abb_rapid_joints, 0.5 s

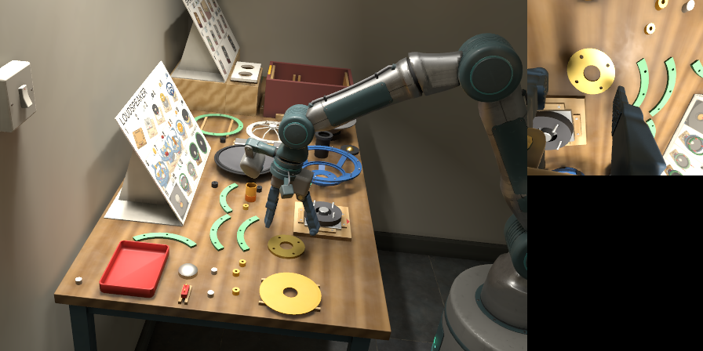R joints -14 24 100 -1 48 94, 584 137 55, 14 3 -99, 97 18 14, 90. Torso joints 15. Base. Camera 185 1121 762, 35 -80 -49, -90 -44 8
MoveAbsJ [-14.1,23.6,100.0,-0.7,48.2,93.9], vmax, fine, tool0;
g_MoveTo 89.9;
Set_torso [14.9];
Set_base [0.0,0.0,0.0];

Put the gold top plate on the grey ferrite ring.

MoveAbsJ [-15.4,24.8,99.6,-2.2,47.1,102.9], vmax, fine, tool0;
g_MoveTo 90.0;
Set_base [0.2,-0.1,0.0];
